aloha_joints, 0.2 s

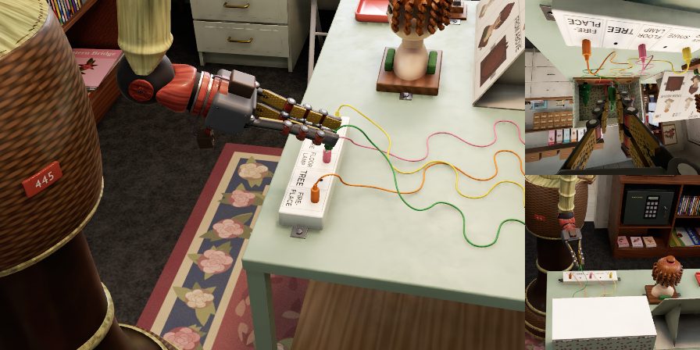R joints -38 25 71 94 0 -75 2, 440 330 134, 72 56 -41, -60 80 2, 12. Torso joints 409. Camera 905 -325 723, -52 57 -64, 77 63 -7
[-0.657, 0.441, 1.242, 1.633, -0.004, -1.317, 0.029, 0.09, 0.409]

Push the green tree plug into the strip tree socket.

[-0.678, 0.536, 1.330, 1.520, 0.006, -1.537, 0.029, 0.00, 0.409]
